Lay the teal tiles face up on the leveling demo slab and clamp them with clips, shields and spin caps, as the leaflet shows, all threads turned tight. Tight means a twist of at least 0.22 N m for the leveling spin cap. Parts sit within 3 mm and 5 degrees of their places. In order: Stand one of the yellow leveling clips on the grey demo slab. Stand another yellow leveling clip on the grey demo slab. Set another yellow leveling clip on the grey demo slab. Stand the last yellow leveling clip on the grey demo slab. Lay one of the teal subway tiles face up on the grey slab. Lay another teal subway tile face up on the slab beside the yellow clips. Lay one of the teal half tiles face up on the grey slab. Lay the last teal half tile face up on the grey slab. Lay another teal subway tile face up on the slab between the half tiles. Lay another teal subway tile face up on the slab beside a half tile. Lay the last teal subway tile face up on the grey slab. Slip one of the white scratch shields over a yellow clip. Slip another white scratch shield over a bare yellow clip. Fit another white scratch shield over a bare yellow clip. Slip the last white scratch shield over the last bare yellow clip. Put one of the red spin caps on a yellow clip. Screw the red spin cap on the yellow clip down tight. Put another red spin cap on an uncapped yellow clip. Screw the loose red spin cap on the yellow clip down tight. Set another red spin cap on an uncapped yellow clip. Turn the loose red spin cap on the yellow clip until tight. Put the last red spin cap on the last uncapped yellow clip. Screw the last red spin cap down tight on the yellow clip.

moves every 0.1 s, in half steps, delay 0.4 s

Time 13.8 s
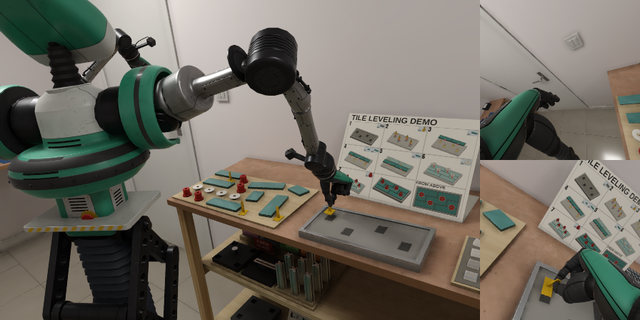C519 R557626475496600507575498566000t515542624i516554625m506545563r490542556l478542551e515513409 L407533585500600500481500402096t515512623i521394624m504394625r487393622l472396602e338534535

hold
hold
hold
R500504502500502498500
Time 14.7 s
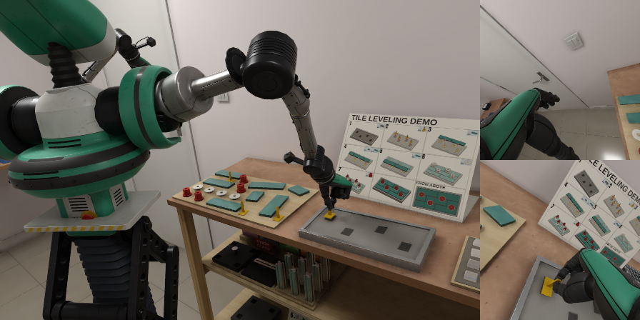C519 R556627472498600507575497566000t515542624i516554625m506545563r490542556l478542551e514515407 L408533585500600500481500402096t515512623i521394624m504394625r487393622l472396602e338534535

R504498501
R504500501
R500502500501500494500
R496504499500500488500
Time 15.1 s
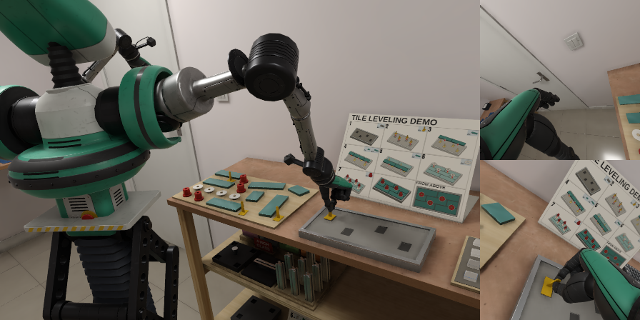C519 R556629473498600506576498565000t515542624i517554625m506545563r490543556l478542551e515516408 L408533585500600500481500402096t515512623i521394624m504394625r487393622l472396602e338534535

R492504500499500484500
R492504500499500484500
R494502501
R498500500501500496500
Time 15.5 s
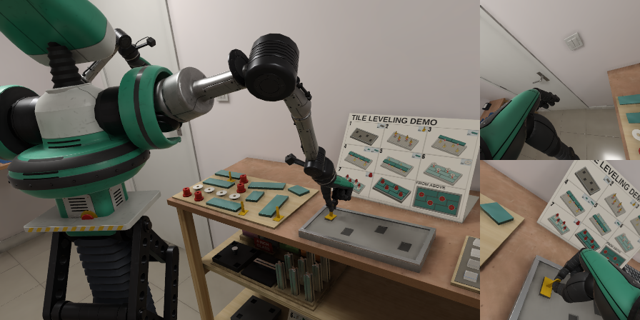C519 R557629473499600506576497565000t516542624i517554625m506545563r490543556l478542551e515516407 L407533585500600500481500402096t515512623i521394624m504394625r487393622l472396602e338534535

hold
hold
Rt501508497i501492497
Rt500503499i500497499
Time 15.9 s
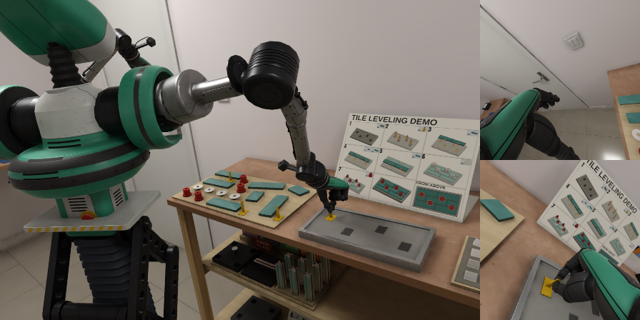C519 R556630473509599505575490566000t516542624i517554625m506545563r490543556l478542551e514519405 L407533585501600500481500402096t515512623i521394624m504394625r487393622l472396602e338534535

Rt500499500i500501500
Rt500499500i500501500
Rt501498500i500502500
Rt501498500i500502500
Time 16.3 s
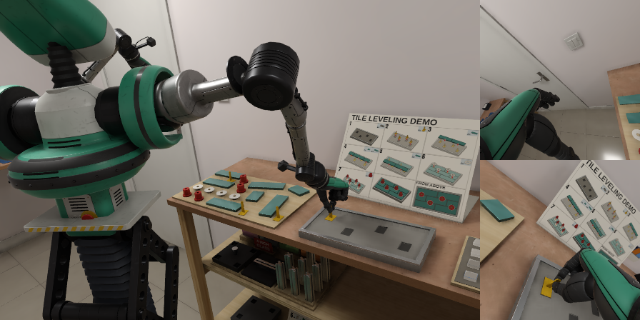C519 R556630473509599506575489566000t515542624i517554625m506545563r490543556l478542551e514519404 L407533585500600500481500402096t515512623i521394624m504394625r487393622l472396602e338534535

Rt500493500i499505500m500500502r500499501l500499501
Rt500494500m500501504r500497503
Ri499503500m500500505r500498506l500499504
Rt500498500m500498507r500499504l501498506
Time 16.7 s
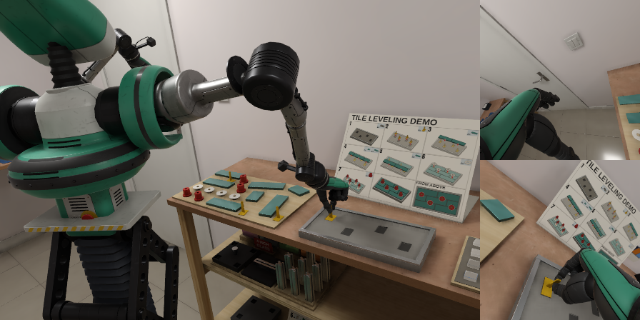C519 R556630473509599506575489566000t515539624i516556625m506545563r490543556l478542551e514519404 L408533585500600500481500402096t515512623i521394624m504394625r487393622l472396602e338534535

R500494500t500498500i500501500m500499505r500500503
R500470500r500500502l501500503
R498446500500498500500m500500502r500500502l500500502
R490440502500484500500m500500502r500500502
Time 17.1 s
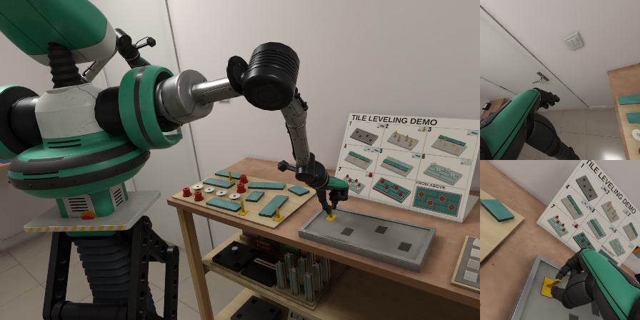C519 R556630473509599506575489566005t515533624i515561625m506545567r490540560l478541553e514519404 L408533585500600500481500402096t515512623i521394624m504394625r487393622l472396602e338534535

R485452505500466500500r500500502
R481472506498452500500m500500502r500500502l501500501
R479488508498444500500r500500502
R477496509498440502500
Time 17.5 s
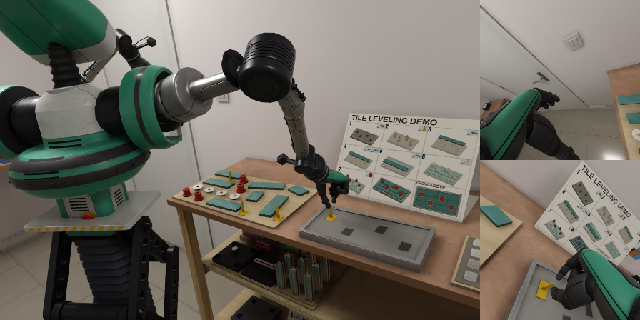C519 R556623473509599506574489567006t515532624i516562625m506544572r490540563l478540558e512515403 L408533585500600500481500402096t515512623i521394624m504394625r487393622l472396602e338534535

R477496509498440502500r500500501l500499501
R475498507498440502500
R473496509500440500500
R475498509500440500500
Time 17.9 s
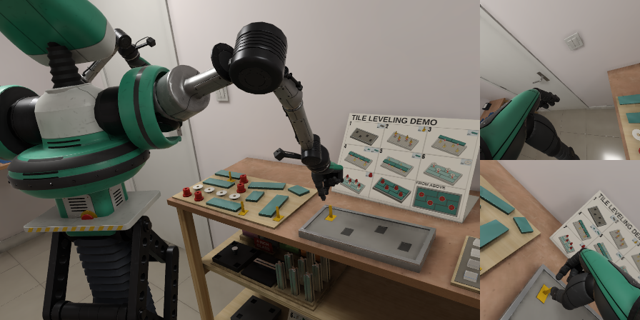C519 R551618475507599507547490588006t515532624i516562625m507544574r490540565l479540559e509511401 L407533585501600500481500402096t515512623i521394624m504394625r487393622l472396602e338534535

R475498509498440500500e512520510
R476498511498442500500
R475498509498442500500
R475498509498440500500
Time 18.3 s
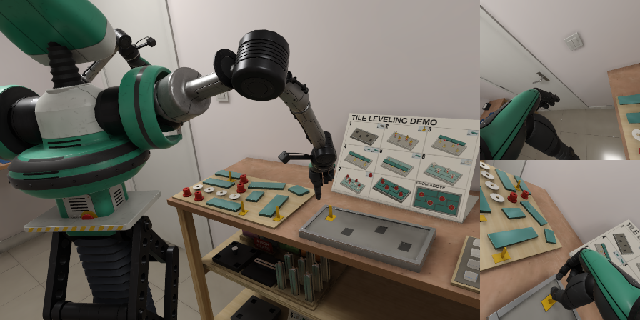C519 R546617476503600508506492599006t515532624i516562625m507544574r490540566l478539560e509514400 L407533585501600500481500402096t515512623i521394624m504394625r487393622l472396602e338534535

R475498509498440500500
R475500509498440498500
R476500511498442498500
R474500511498442498500
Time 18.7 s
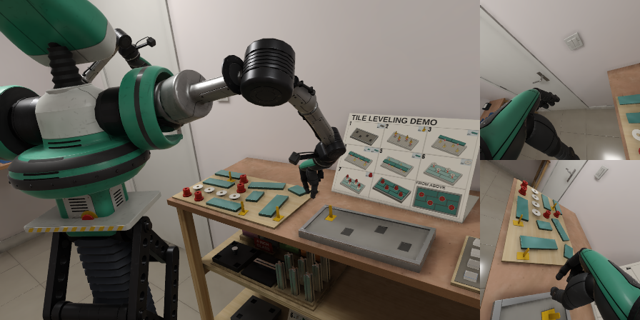C519 R541617478500600507465493594006t515532624i516562625m507544574r490540566l478539560e512517403 L408533585500600500481500402096t515512623i521394624m504394625r487393622l472396602e338534535

R473500509498440500500
R473500509498440498500
R475500509498440498500
R475500509498442498500
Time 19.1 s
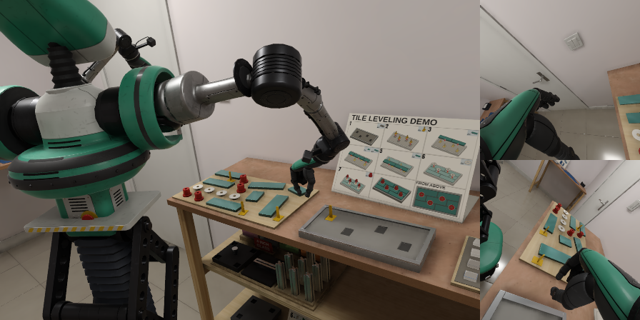C519 R536617480498600505430495571006t515532624i516562625m507544574r490540566l478539560e516520409 L408533585500600500481500402096t515512623i521394624m504394625r487393622l472396602e338534535

R473500509498442498500
R473500509500440498500
R473500509500440498500
R473502509500440498500
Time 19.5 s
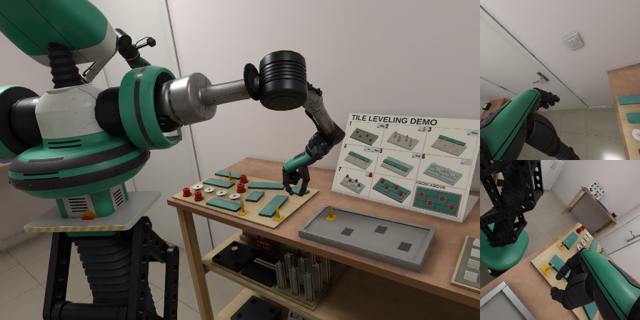C519 R531617482497600503407496536006t515532624i516562625m507544574r490540566l478539560e520524416 L408533585500600500481500402096t515512623i521394624m504394625r487393622l472396602e338534535

R473502509500440498500
R475502509500440498500
R475502509499442496500
R473502509499442496500
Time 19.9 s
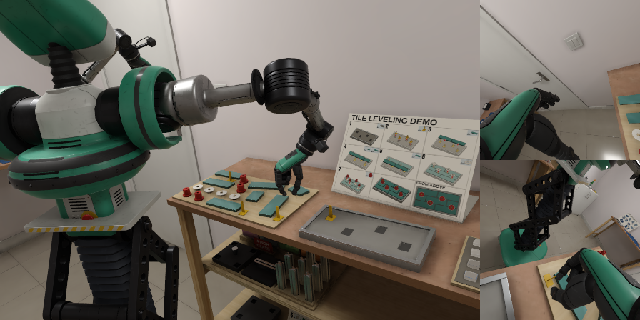C519 R525617484498600502400498494006t515532624i516562625m507544574r490540566l478539560e523527423 L408533585500600500481500402096t515512623i521394624m504394625r487393622l472396602e338534535

R473504509500442498500
R477514509500450498500
R483522505500462498500
R490518502500480498500
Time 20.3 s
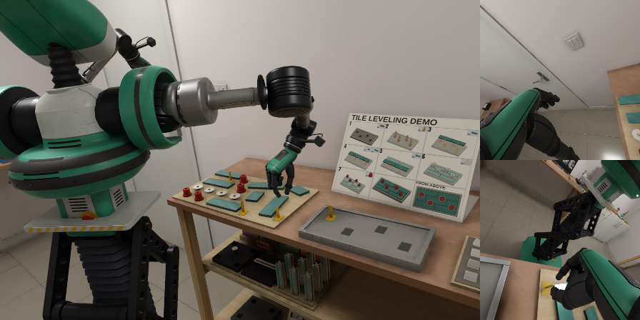C519 R520618486499600501411499454006t515532624i516562625m507544574r490540566l478539560e524531430 L408533585500600500481500402096t515512623i521394624m504394625r487393622l472396602e338534535

R496508501500492500500
R500500500
hold
hold
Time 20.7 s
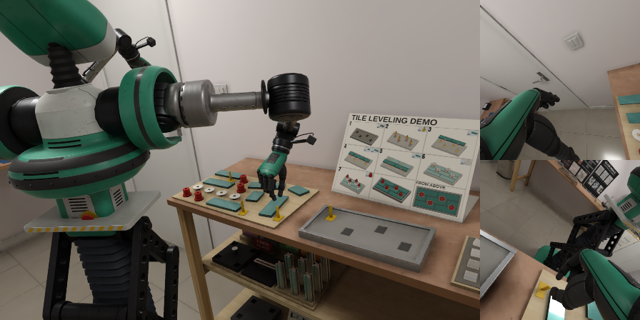C519 R516621488500600500431500428006t515532624i516562625m507544574r490540566l478539560e525535435 L407533585500600500481500402096t515512623i521394624m504394625r487393622l472396602e338534535

hold
R496516501500502500500
R492532502
R492540502
R496536501
R498530500
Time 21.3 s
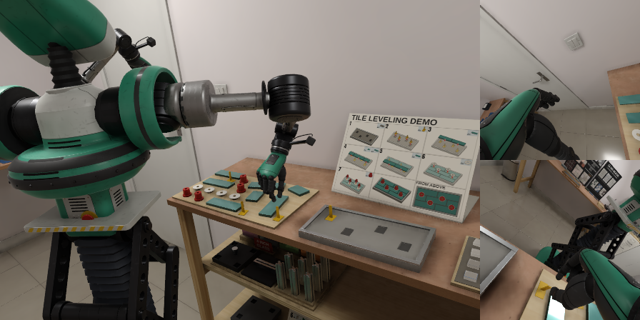C519 R516621488500600500432500427006t515532624i516562625m507544574r490540566l478539560e525536436 L407533585500600500481500402096t515512623i521394624m504394625r487393622l472396602e338534535

R498526500
hold
R500506498
hold
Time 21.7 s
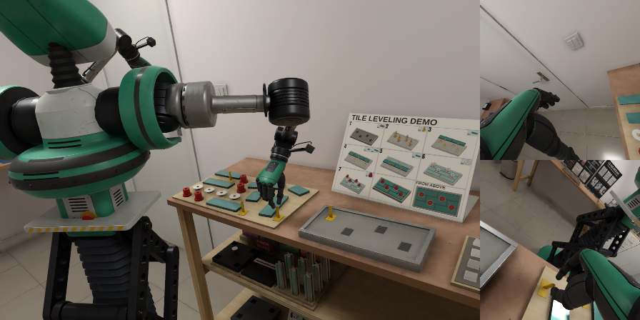C519 R515628488500600500431500427006t515532624i516562625m507544574r490540566l478539560e525539438 L408533585500600500481500402096t515512623i521394624m504394625r487393622l472396602e338534535

Rt500505500i500495500
hold
hold
Rt500504500i501495500
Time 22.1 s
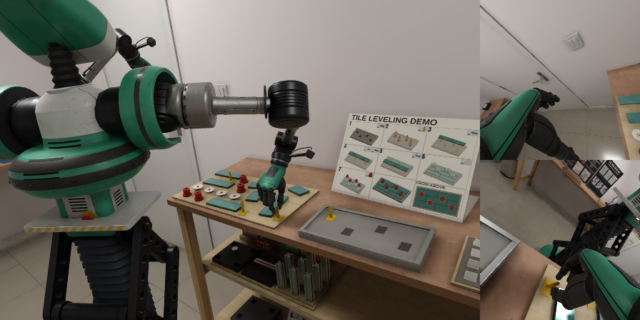C519 R515632488500600500431500427006t515532624i516562625m507544574r490540566l478539560e525540440 L408533585500600500481500402096t515512623i521394624m504394625r487393622l472396602e338534535

Rt500504500i501495500
Rt500504500i501495500
Rt499504500i500496500
Rt500503499i500496499
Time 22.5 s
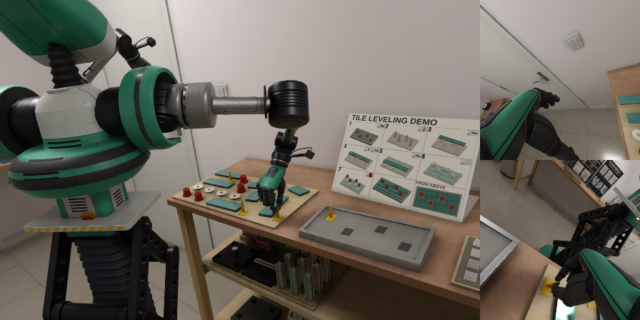C519 R515632488500600500431500427000t515536624i516557625m507544574r490540566l478539560e525540440 L408533585500600500481500402096t515512623i521394624m504394625r487393622l472396602e338534535

Rt501507497i501492497m500500498r500500498l501501498
Rt501511495i502489495m500500497r500500497
R500494500t502513495i502491496l501500497
R500482500i501494497m500500497r500500497l501500497
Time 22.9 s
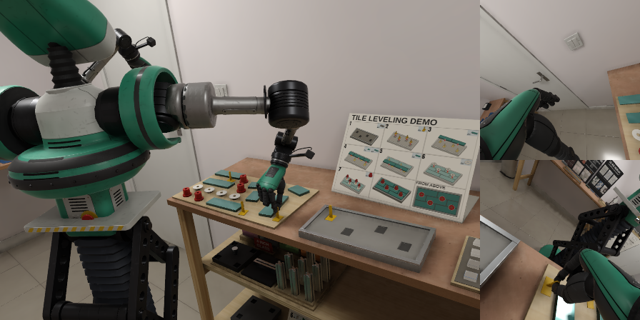C519 R515632488500600500431500427000t515539625i516554626m507544574r490540566l478539560e525540440 L407533585500600500481500402096t515512623i521394624m504394625r487393622l472396602e338534535

R500474500t502513496i501495497m500500497r500500497
R500472500i501494497m500500497l500500498
R500478500i501494497m500500497r500500497l500500498
hold
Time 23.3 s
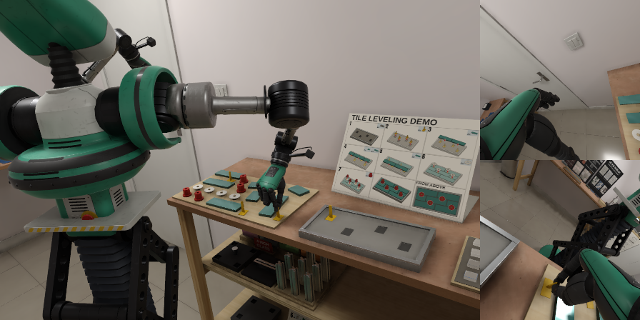C519 R515631488500600500431500427000t515537624i517549625m507544571r490540563l479539557e525540440 L408533585500600500481500402096t515512623i521394624m504394625r487393622l472396602e338534535

Ri501495497m500500497r500501497l500501498 L500500500
hold
Ri501495497m500500497r500501498l500501498
R500484500
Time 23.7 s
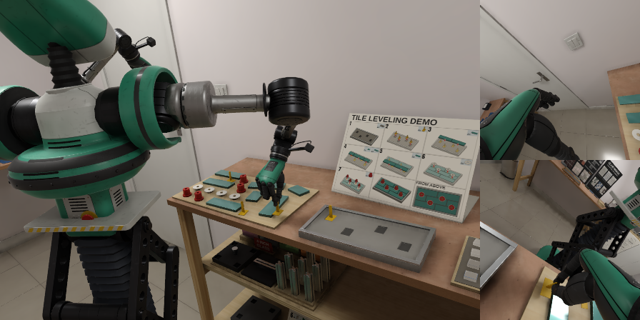C519 R515626488500600500431500427000t515537625i517549625m507544567r490540560l479539555e525538438 L407533585500600500481500402096t515512623i521394624m504394625r487393622l472396602e338534535

R500458500
R511438492500502500500i501495497m500501499r500501499l500501499
R528434476
R551446459498502502500
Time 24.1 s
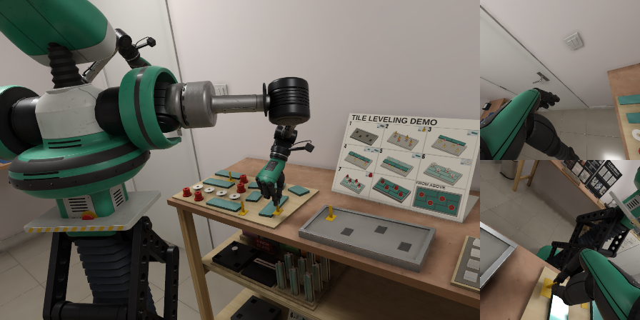C519 R515626488500600500431500427000t515537625i517550625m507544564r490541557l478540552e525538438 L408533585500600500481500402096t515512623i521394624m504394625r487393622l472396602e338534535

R573470445499504504500i501495497r499501499
R585490436499504506500
R591498433499504506500
R589498433499504504500
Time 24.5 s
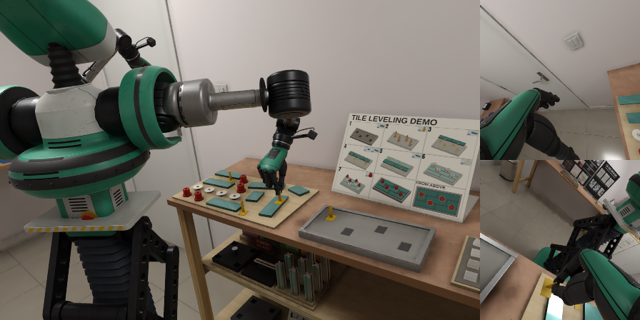C519 R518614485500600500431500428000t515537625i517550625m507545563r490542556l478541551e525533433 L407533585501600500481500402096t515512623i521394624m504394625r487393622l472396602e338534535

R588500431499506504500
R586502432498504502500
R588506431496504503500
R582512439498504502500
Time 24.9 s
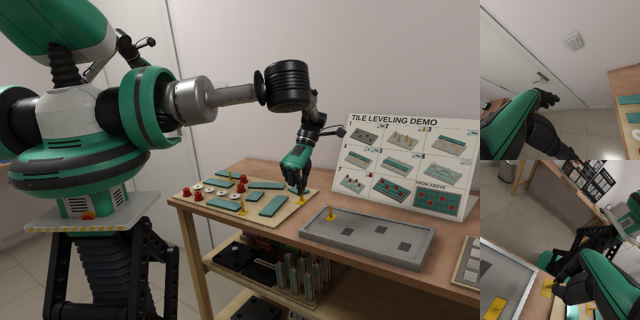C519 R535612472495600500428497430000t515537625i517550625m507545563r490542556l478542551e523528426 L408533585500600500481500402096t515512623i521394624m504394625r487393622l472396602e338534535

R571524447499504504500t503514495i501495497r500501500
R549536462
R526548478
R511552492500500498500
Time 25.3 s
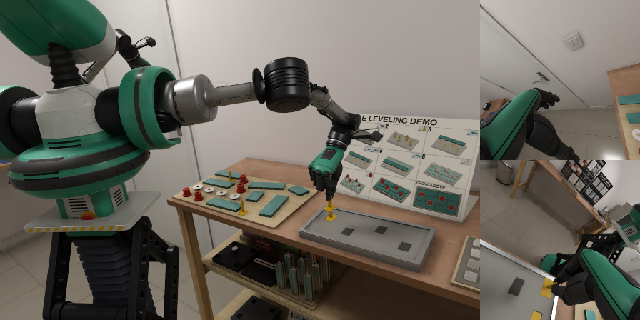C519 R553612458492600500426494433000t515537625i517550625m507545563r490542556l478542551e523527425 L407533585501600500481500402096t515512623i521394624m504394625r487393622l472396602e338534535

R502550500
R500538502
R498520500
hold
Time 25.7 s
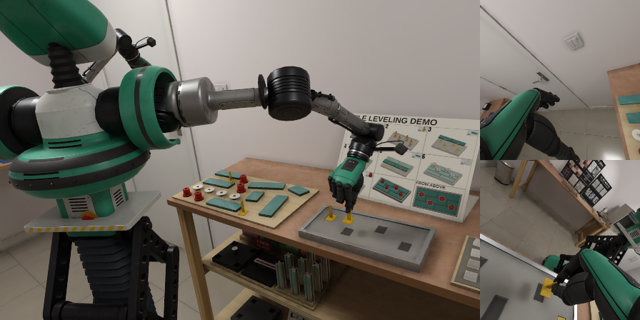C519 R562620451490600500425492434000t516538624i517550625m507545563r490543556l478542551e524532430 L408533585500600500481500402096t515512623i521394624m504394625r487393622l472396602e338534535

hold
hold
hold
hold
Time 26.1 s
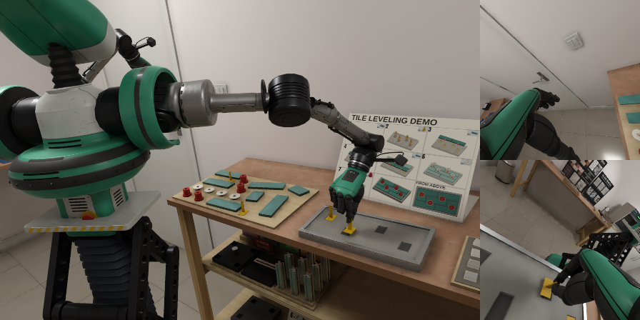C519 R562626451491600499425493434000t516538624i517550625m507545563r490543556l478542551e524537434 L408533585500600500481500402096t515512623i521394624m504394625r487393622l472396602e338534535

R500498502
hold
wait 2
R495500503501498504500
R489500506501498506500i501496497
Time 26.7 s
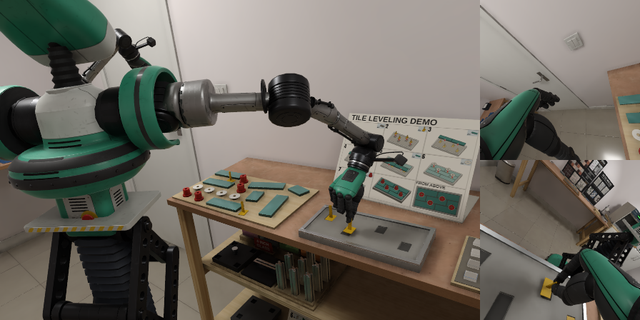C519 R562626451491600499425493434000t516538624i517550625m507545563r490543556l478542551e524536433 L408533585500600500481500402096t515512623i521394624m504394625r487393622l472396602e338534535

R491500506501498506500
R496500503
Ri501491496
hold
hold
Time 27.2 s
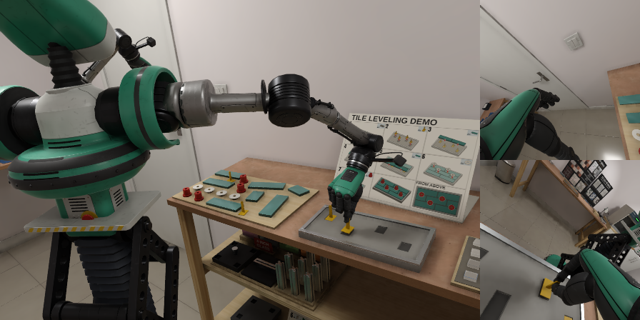C519 R561626452488599500426491433000t516540624i517552626m507545563r490543556l478542551e525537434 L408533585500600500481500402096t515512623i521394624m504394625r487393622l472396602e338534535

hold
R502500502495494505500
R505502505490486512500
R508504509489482516500t502509497i502489496
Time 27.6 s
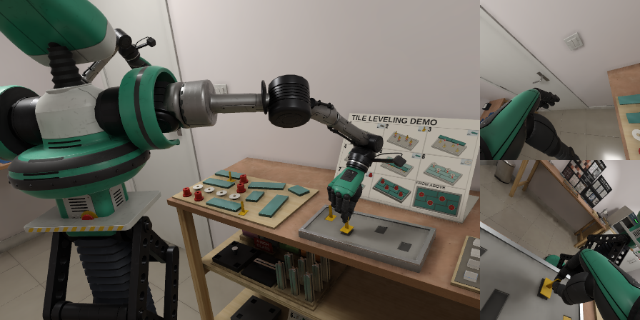C519 R561626452488599500426491433000t516542623i516554625m507545563r490543556l478542551e525537434 L408533585500600500481500402096t515512623i521394624m504394625r487393622l472396602e338534535

R507504507489484515500
R503504504491490508500
R500502500
R500498498498498500500
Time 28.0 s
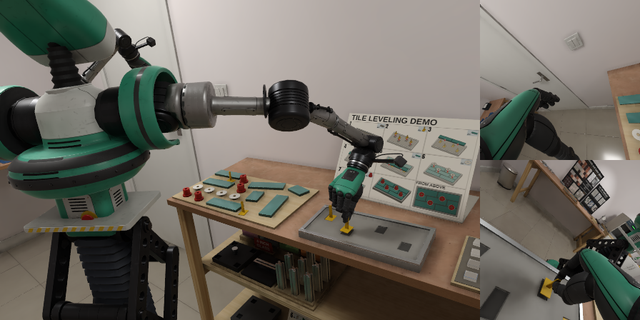C519 R561626452482598495431484429000t516542623i516554625m507545563r490543556l478542551e524540437 L407533585500600500481500402096t515512623i521394624m504394625r487393622l472396602e338534535

hold
hold
R500502502
R498504500502500500500
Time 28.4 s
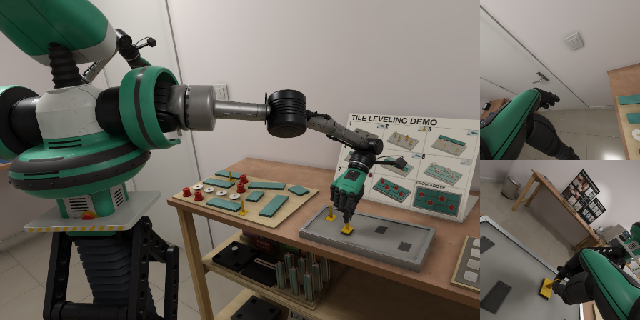C519 R562627453477597489437477426000t516541623i517554625m507545563r490543556l478542551e524546444 L408533585500600500481500402096t515512623i521394624m504394625r487393622l472396602e338534535

R498504500
R500504498
R502502500
R504500501
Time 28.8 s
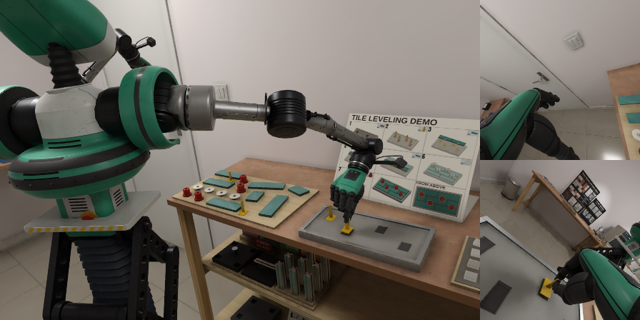C519 R562627453477597489437477426000t516541623i517554625m507545563r490543556l478542551e524546444 L408533585500600500481500402096t515512623i521394624m504394625r487393622l472396602e338534535

R506500501
R504500501
R500502500499500494500
R494502501500500488500
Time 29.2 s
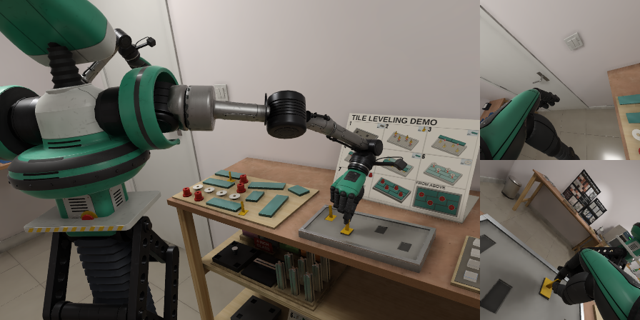C519 R562628453477597490437477426000t516541623i517554625m507545563r490543556l478542551e524547444 L407533585500600500481500402096t515512623i521394624m504394625r487393622l472396602e338534535

R492502500501500485500
R492504500501500485500t501508497i502488496
R494502499
hold
